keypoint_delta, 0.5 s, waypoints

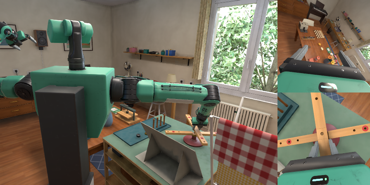R 476 645 1198, 1 88 47, 100 1 -3, 35. L -784 39 1218, 4 44 90, 90 -41 16, 110. Base. Camera 786, 1 29 96, 100 -3 0

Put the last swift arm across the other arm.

R506506498510500499490500501 L499500500500500500500501500 B500500500
